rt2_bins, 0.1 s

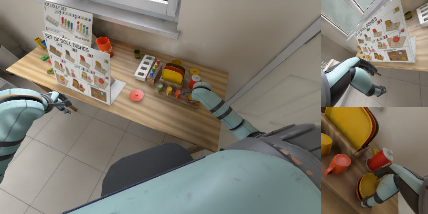R 406 -361 62, -2 -2 -100, 74 -67 0, 67, tips 12 0 105, 18 79 106, 4 79 105. L 453 260 204, 0 0 -100, -98 -20 0, 42, tips 13 -12 105, 18 -67 106, 4 -67 105. Base. Camera 116 -23 650, 42 -18 -89, -33 -94 4

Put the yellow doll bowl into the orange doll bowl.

0 128 128 128 128 128 128 92 128 128 128 128 128 128 128 128 128 128 128 128 128 128 128 119 128 128 128 128 128 128 128 128 128 128 128 128
